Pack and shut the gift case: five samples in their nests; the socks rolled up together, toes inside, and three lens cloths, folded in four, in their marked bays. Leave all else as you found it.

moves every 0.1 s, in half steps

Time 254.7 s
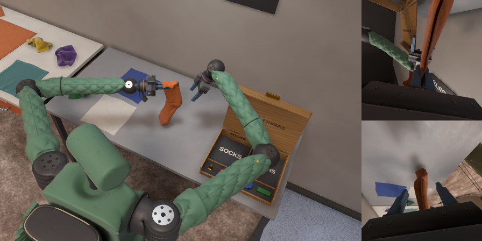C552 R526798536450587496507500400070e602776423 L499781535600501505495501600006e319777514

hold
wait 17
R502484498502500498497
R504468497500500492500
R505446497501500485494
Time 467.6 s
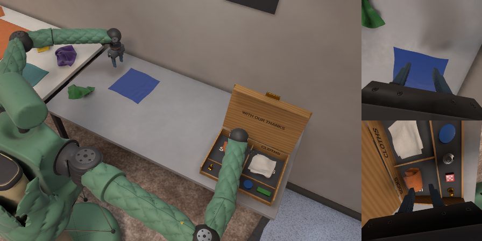C552 R581823463514595528456531416036e527763329 L410830632500600500553500585055e292758588

R413492553491498504500e534518554 L498500498
R413492553491500504500 L498500498
R414494550491500506500 L497500496
R413496553489500506500 L497500496
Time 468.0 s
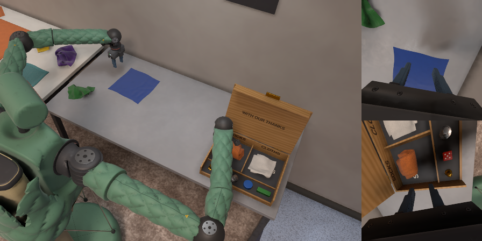C552 R563822474511597521455524414036e532766338 L410831632500600500553500585055e292759588

R413494553489500506504 L500502498
R414494557491500506500 L500502500
R420498555491500506505 L500502498
R423500561493500504500 L498502498
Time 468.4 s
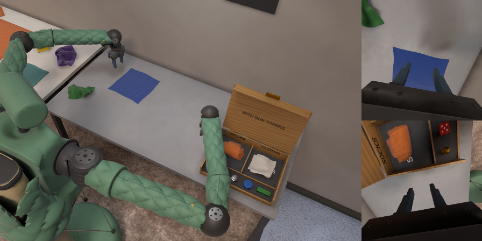C552 R546822486507599514454516413041e539767351 L411832632500600500553500585055e292759588

R424500567495500503500 L498502498
R429504572496502503500 L498502498
R431506573496502503504 L500500498
R436508575496502503500 L500502498
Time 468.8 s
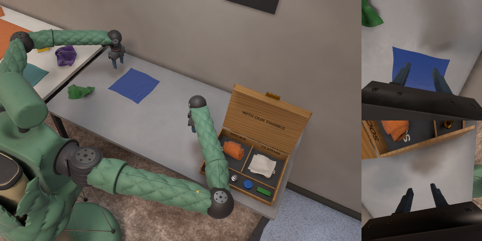C552 R532824501505599510453512413045e545771369 L411833631500600500553500585055e292760588

R436508576496502503500e523514610 L500502498
R436508576e517514611 L499502496
R436506576498502500503e513514612 L499502496
R436510576496502501500e509516614 L498502498
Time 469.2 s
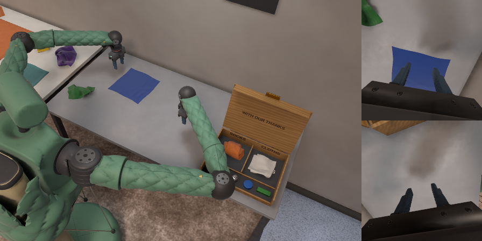C552 R519826517504600508452509413048e548773390 L411834631500600500553500585055e293760588

R436510576496502503500e504516618 L498504498
R438508576496502503500 L500504498
R437506578 L501502496
R436508576498502500500 L500502498
